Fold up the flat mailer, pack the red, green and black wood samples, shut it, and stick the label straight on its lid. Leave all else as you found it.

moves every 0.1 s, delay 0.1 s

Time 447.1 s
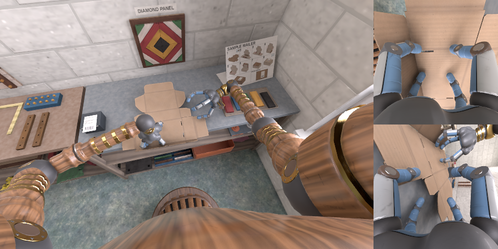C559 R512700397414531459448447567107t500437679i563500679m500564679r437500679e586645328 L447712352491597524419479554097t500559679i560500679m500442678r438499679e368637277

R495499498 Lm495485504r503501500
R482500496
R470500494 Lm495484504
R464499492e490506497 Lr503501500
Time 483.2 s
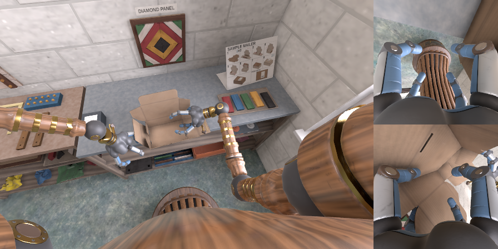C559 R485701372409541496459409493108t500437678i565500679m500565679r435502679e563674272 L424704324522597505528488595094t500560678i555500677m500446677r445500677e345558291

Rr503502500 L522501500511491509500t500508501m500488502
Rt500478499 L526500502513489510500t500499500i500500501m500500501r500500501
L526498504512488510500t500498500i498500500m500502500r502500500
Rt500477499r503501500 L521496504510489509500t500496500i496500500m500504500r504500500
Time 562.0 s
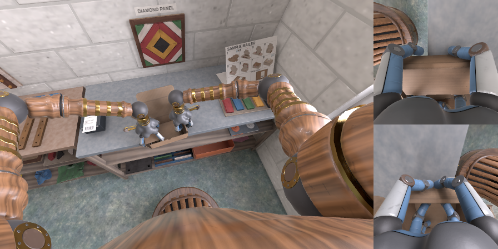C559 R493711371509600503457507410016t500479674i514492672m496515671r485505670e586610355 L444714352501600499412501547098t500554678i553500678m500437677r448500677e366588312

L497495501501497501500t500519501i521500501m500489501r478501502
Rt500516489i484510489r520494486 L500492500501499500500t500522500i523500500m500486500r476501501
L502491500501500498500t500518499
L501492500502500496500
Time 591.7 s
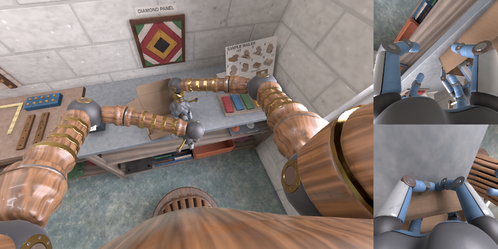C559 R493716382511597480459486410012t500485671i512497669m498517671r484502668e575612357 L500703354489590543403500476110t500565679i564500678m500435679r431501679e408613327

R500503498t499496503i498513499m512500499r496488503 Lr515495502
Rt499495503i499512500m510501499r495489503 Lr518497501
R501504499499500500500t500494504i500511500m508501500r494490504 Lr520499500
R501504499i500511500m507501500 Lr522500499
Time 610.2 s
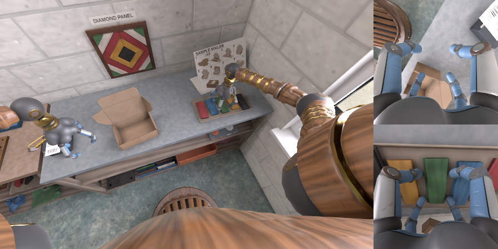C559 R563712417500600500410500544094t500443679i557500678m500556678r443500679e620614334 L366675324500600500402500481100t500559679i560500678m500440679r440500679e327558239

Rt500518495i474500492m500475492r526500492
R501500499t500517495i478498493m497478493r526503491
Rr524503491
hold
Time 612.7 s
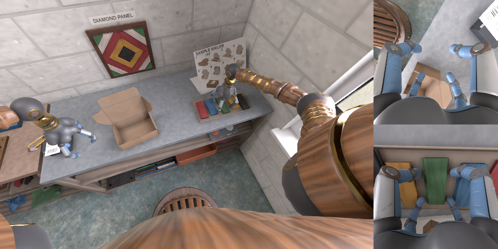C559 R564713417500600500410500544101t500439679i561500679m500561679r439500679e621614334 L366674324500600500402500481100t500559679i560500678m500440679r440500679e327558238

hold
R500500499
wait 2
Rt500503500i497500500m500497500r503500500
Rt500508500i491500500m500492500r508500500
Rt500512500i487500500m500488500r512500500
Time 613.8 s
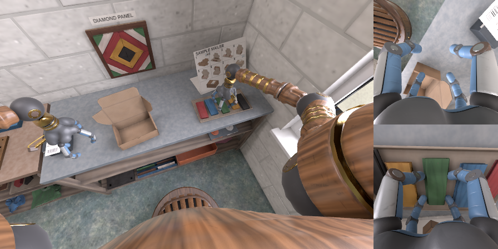C559 R564713417500600500410500544082t500450679i551501680m501551679r449499679e620614334 L366674324500600500402500481100t500559679i560500678m500440679r440500679e327558239

Rt500506498r508502497
Rt500507498i490498497m498491498r509502498
Ri490497497m497491497
Rt500507498i488497497m497490497r508503498
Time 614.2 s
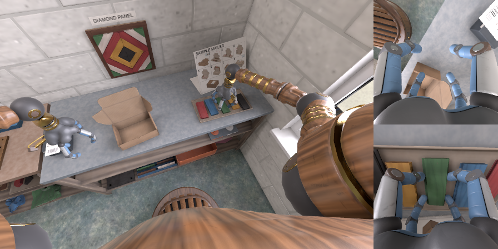C559 R564713417500600500410500544078t500451678i549501678m501549678r452499677e620614334 L366674324500600500402500481100t500559679i560500678m500440679r440500679e327558239

R502502499i488499496m499489496r510501497
Rt500506498i487499496m499488496r511502496
Rt500507498i487498496m498488497r512502496
R501502499t500508498i487497496m497488497r513502496
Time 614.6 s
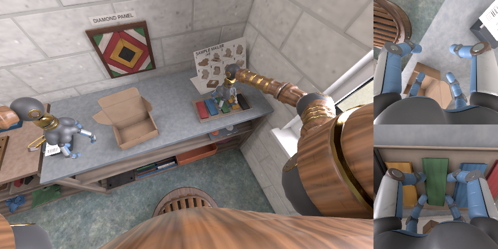C559 R564713417501600500410501544073t500453677i546502677m502546676r454498677e621614334 L366675324500600500402500481100t500559679i560500678m500440679r440500679e327558239

Ri486496496m497487497r514502496
Rt500509497i485496495m496486496r516502495
Rt500510497i484495495m496485496r517502495
R501500499m496484495r518503494
R501498499t500511496i482495494m495483494r519503493
R501495499t500512496m495483494r520504493
R501490499t500513495i481494493m495483494r521505492
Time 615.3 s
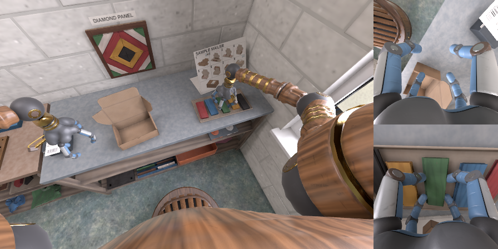C559 R564712417501600500410501544070t500454677i545503677m502544676r454496677e620614334 L366674324500600500402500481100t500559679i560500678m500440679r440500679e327558238

R501485499t500514495i480494492m495482493r522506491
R500484499
R500489499i479493492m494482493
hold
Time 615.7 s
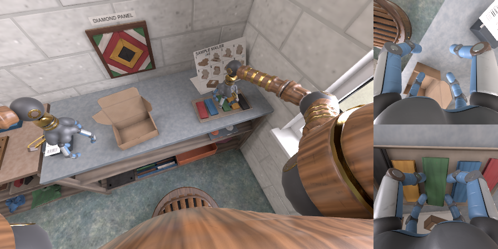C559 R564707417500600500410500545070t500454677i544503676m502543676r454496677e622612334 L366674324500600500402500481100t500559679i560500678m500440679r440500679e327558238

hold
Rt500515495i480492493m493483494r523507491
R500498499
R499489498i480491493
R496479496500497500500e503489504
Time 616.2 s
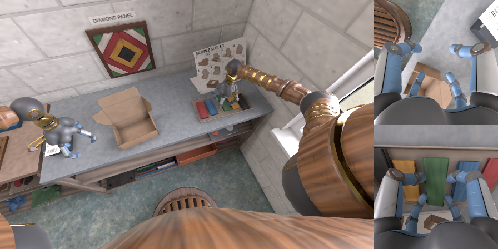C559 R564706417500600500410500544070t500454677i544502677m502543676r454496677e622612334 L366674324500600500402500481100t500559679i560500678m500440679r440500679e327558238

R483471488500490500500t500515494i480490492m492483494e504485505
R468467479500483500500e501485508
R457470473500478500500e496486511
R451474470499475500500i480489492r523508490e490488514
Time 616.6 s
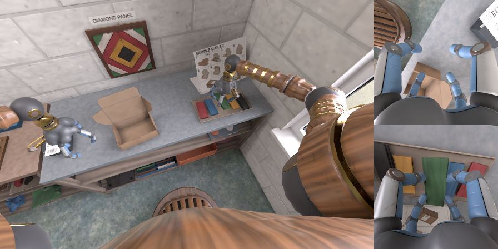C559 R556695412500600501405500531070t500454677i544502677m502543676r454496677e625606335 L366674324500600500402500481100t500559679i560500678m500440679r440500679e327558238

R449478469499474500500e485490517
R449482470499475500500e482491518
R448488471499476500500e477494520
R446493472499477501500i480488492m491483494r524509490e471497521
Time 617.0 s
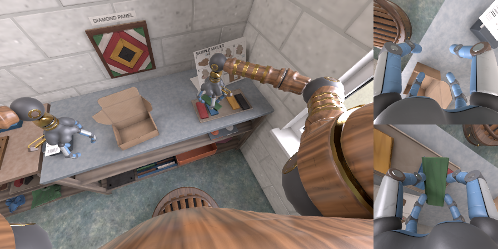C559 R534685399501600501400501493070t500454677i544502677m502543676r454496677e620601341 L366675324500600500402500481100t500559679i560500678m500440679r440500679e327558239

R445498473499479501500e466501521
R444501474500480501500e462502521
R444503474500480500500i481487492m490484494r523510490e459502521
R444502474500479500500e456502520
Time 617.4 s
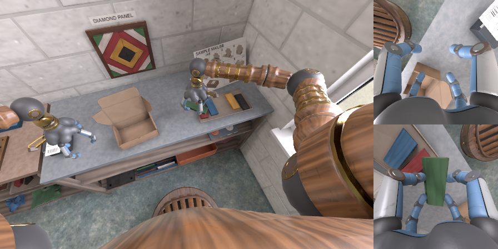C559 R509684387500600500408500461070t500454677i544502677m502543676r455496677e606600350 L366675324500600500402500481100t500559679i560500678m500440679r440500679e328558239

R445502474500480501500e454503517
R445502474500480501500e452502515
R445501473500480501500t500516493i481486492e450500514
R445501472500481501500
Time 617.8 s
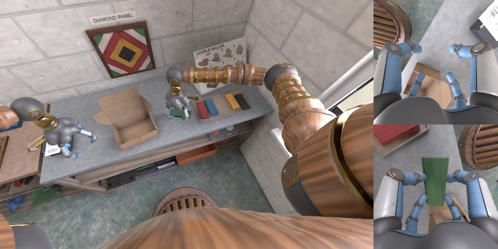C559 R485685376501600500425501434070t500454677i544502677m502543676r455496677e586601358 L366675324500600500402500481100t500559679i560500678m500440679r440500679e328558238

R445500473500482501500
R445500473500482501500
R445500473500481501500i481485493m489484495r524511490e442496504
R444500475500482501500
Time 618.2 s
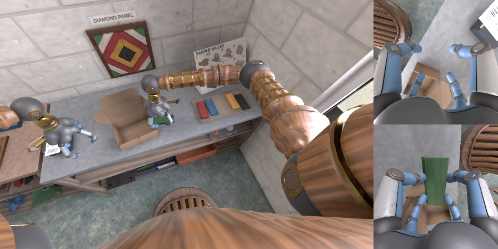C559 R460686364501600500447500415070t500454677i545501677m502543676r455496677e563601362 L366675324500600500402500481100t500559679i560500678m500440679r440500679e328558238

R444501483500486501500
R446504492500490501500
R453510503e449501490
R462519509501499501500
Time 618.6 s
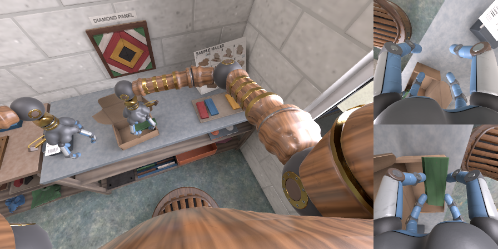C559 R435687357501600499468500405070t500454677i545501677m502544677r455496677e537600361 L367675324500600500402500481100t500559679i560500678m500440679r440500679e328558239

R476532509i481484492m488484494r523512490
R488543506
R497541505
R501533503e492514491
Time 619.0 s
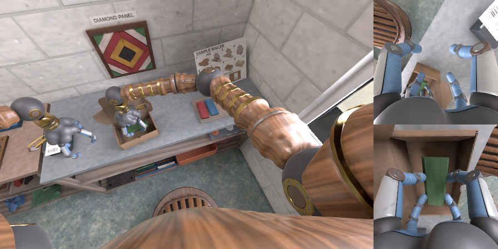C559 R422701360501600499469500405070t500454677i545501677m502544677r455496677e523605355 L367675324500600500402500481100t500559679i560500678m500440679r440500679e329558239

R502522502
R502512501
R502506500
R502503500
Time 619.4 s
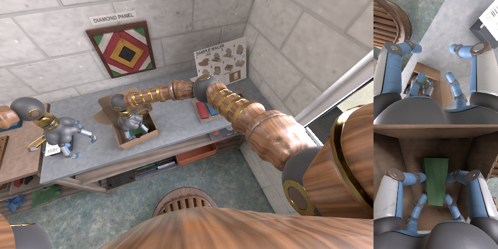C559 R421712361500600500469500405070t500453677i545501677m502544677r455496677e521610352 L367674324500600500402500481100t500559679i560500678m500440679r440500679e328557239

Ri482484492m487484494r523513489
hold
hold
hold
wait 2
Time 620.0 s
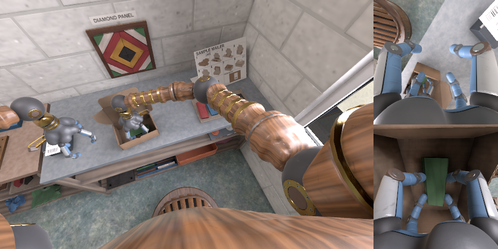C559 R422713361500600500468500405070t500454677i545501677m502544677r455496677e521610352 L367675324500600500402500481100t500559679i560500678m500440679r440500679e328558239

R502499500i482484493m486484494r523514489
hold
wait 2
R500499499t500508497i491496497m496492498r512504496
Rt500501500i499500500m500499500r501500500
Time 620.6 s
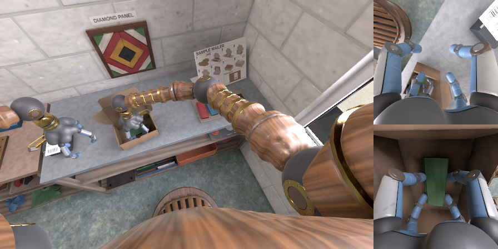C559 R422713361500600500468500405070t500454677i545501677m502544677r455497677e521610352 L367674324500600500402500481100t500559679i560500678m500440679r440500679e328558239

R501499499500499500500t500499500i501500500m500501500r499500500
Rt500498500i502499500m499502500r498500500
R501498499t500498500i502498500m499502500r497501500
Rt500497500i503498500m499503500r497501500
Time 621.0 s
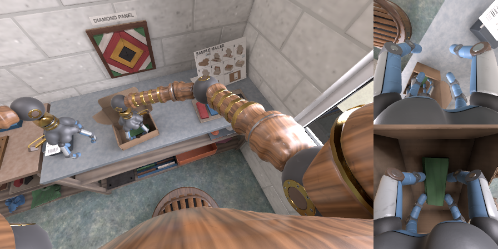C559 R421713361500600500469500405074t500452677i547502677m503546677r453495677e521610352 L367675324500600500402500481100t500559679i560500678m500440679r440500679e328558239

R501497499t500492501i508498501m499509501r491503501
R501494499t500492501i509499501m498509501r492503501
R502483499t500495501m498507501
R503470497m499504501
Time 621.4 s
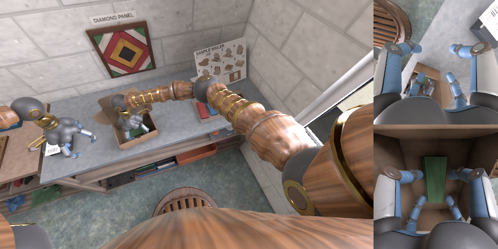C559 R421711361500600500469500405091t500444678i555500678m501554678r445499678e521610352 L367675324500600500402500481100t500559679i560500678m500440679r440500679e328558239

R507456494r498501501e509480512
R513449490t500498501i502500501m500503501r497501501e515476515
R526458484e526483514
R539473480499501500500m500502500e536492512
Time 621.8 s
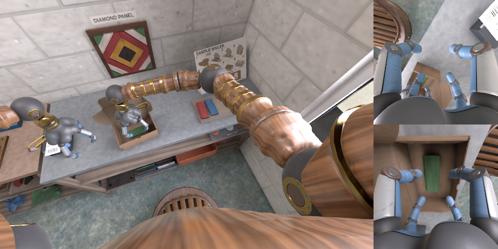C559 R425692358499600501469501405096t500442679i558500679m500557679r442500679e527602358 L367674324500600500402500481100t500559679i560500678m500440679r440500679e328557239

R551485486499505499500
R558492496499510499500
R561496509499514499500e557504503
R563498519499518499500e559502500
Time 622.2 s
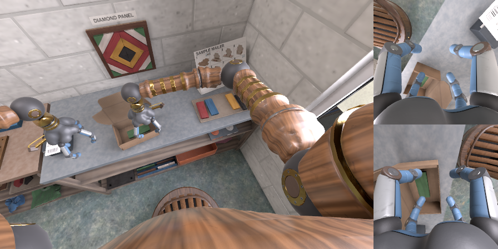C559 R447686355499600501459501409098t500441679i559500679m500559679r442500679e548601362 L367674324500600500402500481100t500559679i560500678m500440679r440500679e328558239

R563499524499520499500e559502497
R563500525499520499500e557502493
R561500526499521499500e554502490
R557502527499523500500e549503487
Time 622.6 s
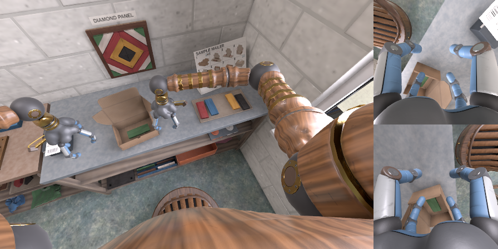C559 R474685365500600501434500425098t500441679i559500679m500559679r442500679e575602361 L366675324500600500402500481100t500559679i560500678m500440679r440500679e328558238

R552506529500526500500
R547508530500529499500
R544511531500531499500
R542512532500533499500e523510486
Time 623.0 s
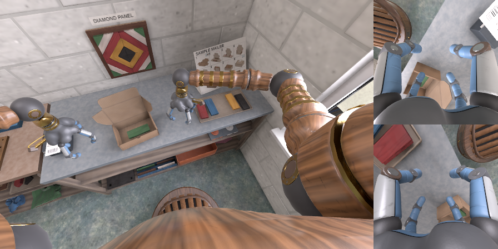C559 R496688379500600500409500458098t500441679i559500679m500559679r442500679e595605354 L366675324500600500402500481100t500559679i560500678m500440679r440500679e328558239

R541512531500533499500e520509487
R541512531501532500500e518510486
R542512532501532500500
R541511531501532500500
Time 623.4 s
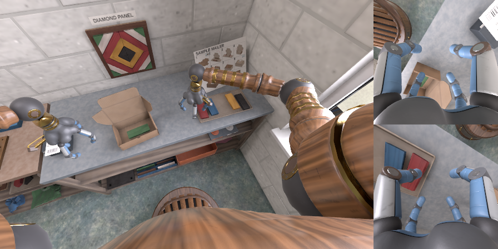C559 R514694393500600500400500508098t500441679i559500679m500559679r442500679e606609347 L366674324500600500402500481100t500559679i560500678m500440679r440500679e328558238

R535510526501528500500
R529508522501523499500
R521506516500516499500e501502498
R514504510500511500500
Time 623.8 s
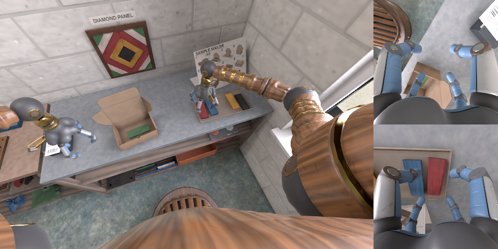C559 R528699404500600500412500547098t500441679i559500679m500559679r442500679e610614341 L366674324500600500402500481100t500559679i560500678m500440679r440500679e327558238

R508501505501506500500
hold
hold
hold
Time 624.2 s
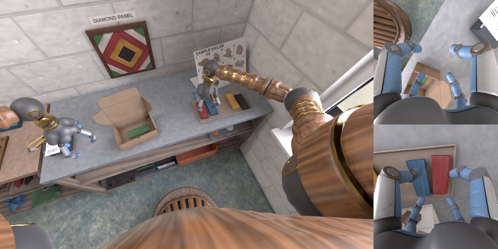C559 R531699407500600500415500553098t500441679i559500679m500559679r442500679e611614341 L366674324500600500402500481100t500559679i560500678m500440679r440500679e327558238

hold
hold
R500500499
hold
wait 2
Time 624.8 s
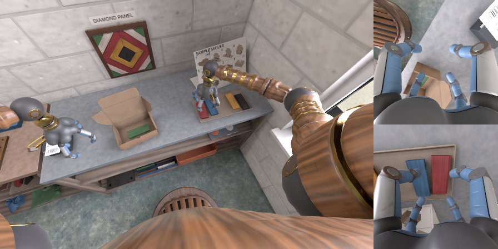C559 R530699407500600500415500553098t500441679i559500679m500559679r442500679e611614341 L366675324500600500402500481100t500559679i560500678m500440679r440500679e328558238

R498509499500500499500
R495518499501501497500
R496521499501501497500
R499520498501500498500
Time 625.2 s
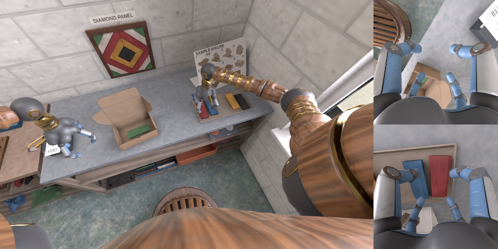C559 R529705407503600501416502554098t500441679i559500679m500559679r442500679e608616341 L366674324500600500402500481100t500559679i560500678m500440679r440500679e327558238

R501516499
R502510499t500498500i502500500m500502500r497500500e495501502
R504505499i503500500m500503500e498499502
R506503500m500502500
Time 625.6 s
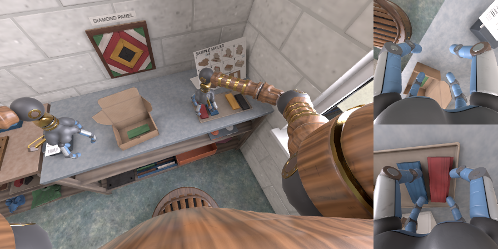C559 R529710407504600501416503554098t500441679i559500679m500559679r442500679e606618341 L366675324500600500402500481100t500559679i560500678m500440679r440500679e328558238

R509503501t500493500i506499500m500504500r492500501
R510503501t500495500i503499500m500501500r494499501
R510503501t500491500i507498500m500506500r488499501
R510503500t500495500i504498500m499504500r490498501
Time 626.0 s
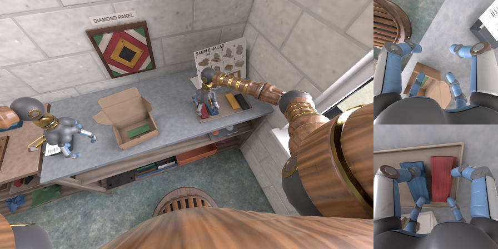C559 R532710408504600502416503553107t500436679i564501679m501562679r440501678e607618341 L366675324500600500402500481100t500559679i560500678m500440679r440500679e328558239

R511503500t500491500i508498500m499509500r485498500
R510502500t500497500i507498500m499508500r487498500
R506499500t500499500i506497500r489498500
R502496499500500499500t500503500i499498500m499499500r500499500
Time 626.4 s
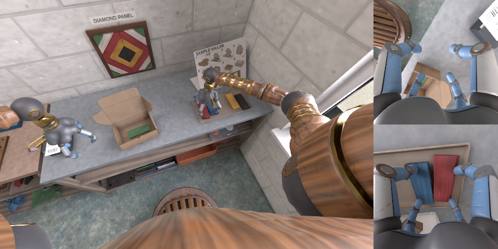C559 R535710408504600501416502554123t500428679i571501678m500572679r426500679e609618340 L366675324500600500402500481100t500559679i560500678m500440679r440500679e328558239

R498493498500500500500t500504500i495500500m500496500r504500500
R495492498499500502500t500505500m500495500r508501500
R495493498499500503500t500505500i495500500m500495500r505501500
R496495498499500503500t500505500i495500500m500495500r507501500
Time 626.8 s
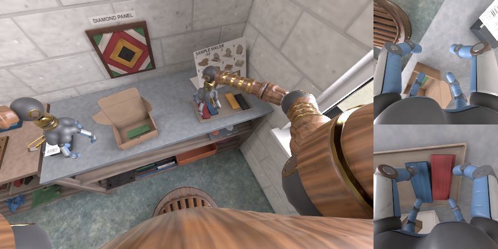C559 R533708407502600501416502554115t500433679i568500679m500568679r430500679e609617340 L366674324500600500402500481100t500559679i560500678m500440679r440500679e328558238

R497497498t500505500i495500500m500495500
R497498498t500504500i495500500m500495500r505500500
Rt500503500i495500500m500495500r505500500
Ri497500500r505500500
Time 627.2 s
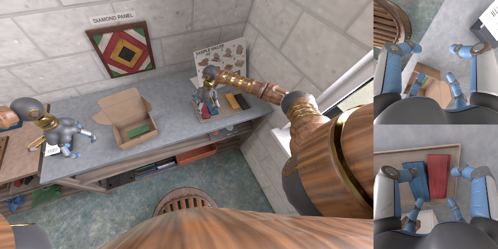C559 R531707407500600500416500554104t500439679i562500679m500563679r435500679e609618340 L366674324500600500402500481100t500559679i560500678m500440679r440500679e327558238

Rt500502500i497500500m500497500r503500500
Rt500507499i491500499m500491499r508500499
R501500499500500501500t500499500i499500500m500499500r501500500
R502503498499500505500t500498500i502500500m500502500
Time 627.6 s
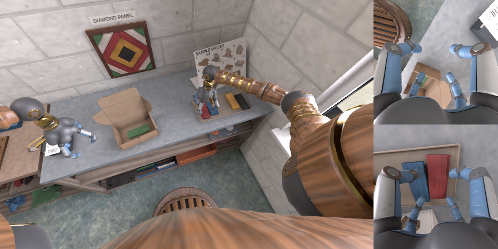C559 R531707407500600500416500554093t500444678i556500678m500556679r442500678e609618340 L366675324500600500402500481100t500559679i560500678m500440679r440500679e328558238

R504506496498500509500
R504507496499500508500
R503505498500500505500
R504504499499500503500
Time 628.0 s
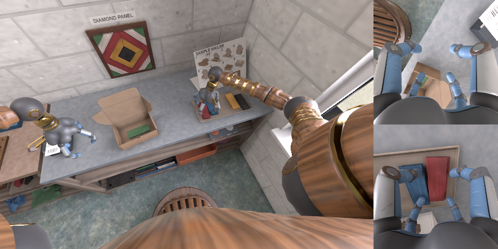C559 R532709406491600498416493554099t500441679i559500678m500559679r441500678e612621335 L366674324500600500402500481100t500559679i560500678m500440679r440500679e327558238

R507505501e501500500
R510505502t500498501r499498501
R513504502t500497501
R514504502t500495501r496496502
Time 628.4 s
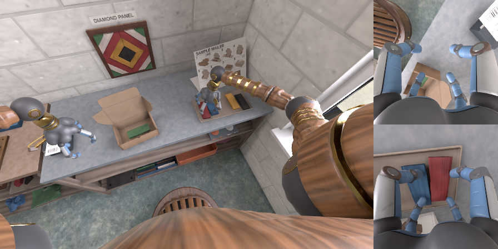C559 R534709407489599498416492554096t500443678i559500678m500560679r443502678e614620335 L366675324500600500402500481100t500559679i560500678m500440679r440500679e328558239

R513504501t500495501r495496502
R508501500501500498500t500494502r493496502
R502497499501500495500t500494502r492496502
R492495497501500494500
